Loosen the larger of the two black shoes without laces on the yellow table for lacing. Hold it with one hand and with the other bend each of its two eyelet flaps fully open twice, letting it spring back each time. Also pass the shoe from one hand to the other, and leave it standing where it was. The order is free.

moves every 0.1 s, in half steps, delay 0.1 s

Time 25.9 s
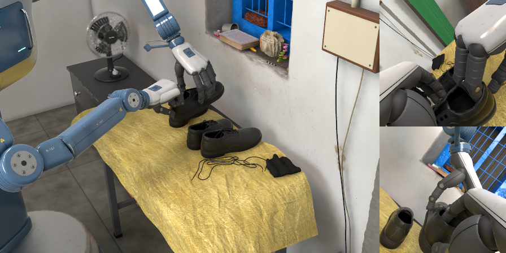C531 R479726661538584539558446561012t521548676i533585677m509578677r485561579l469559572e375695527 L495722679505600504430501571076t521485677i530386678m506389678r482388673l461390655e420602779

Li500505500r500505500l500506500
Li500506500r500505500l500506500
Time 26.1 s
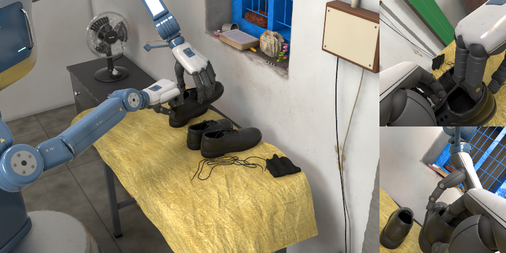C531 R479726661538584539558446561012t521548676i533585677m509578677r485561579l469559572e375695527 L495722679506600504430501571075t521485677i530389678m506389678r482391673l461394655e420602779

Li500506500r500500499l500506500
Li500501500r500499500l500506500
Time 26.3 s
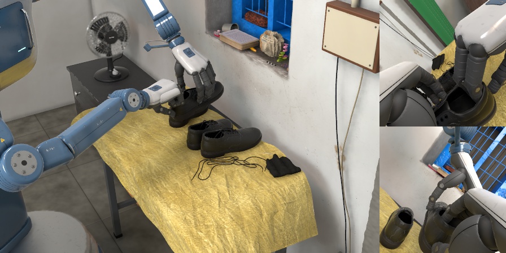C531 R479726661538584539558446561012t521548676i533585677m509578677r485561579l469559572e375695527 L495722679506600504430501571074t522486677i530392678m505388678r482392673l460397655e420602779

Lt500483499i500507499m501504499r500502500l501495500
Lt501468496i500515497m501508498r500503500
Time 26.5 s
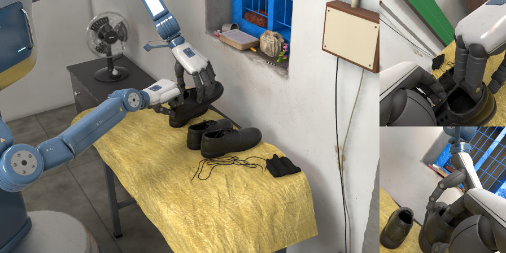C531 R479726661538584539558446561012t521548676i533585677m509578677r485561579l469559572e375695527 L495722679505600504430501571074t522485677i530392679m505388678r482391673l460401655e420602779

Lt503457491i499522495m501511497r501506499
Lt503459492
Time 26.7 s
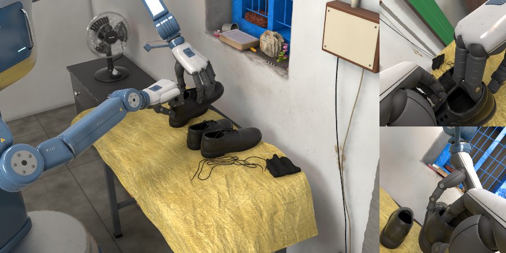C531 R479726661538584539558446561012t521548676i533585677m509578677r485561579l469559572e375695527 L495722679506600504430501571069t522482677i530393678m506390678r482391673l461394655e420602779

Lt503458491i499525495m500513498r500507499l500502500
hold
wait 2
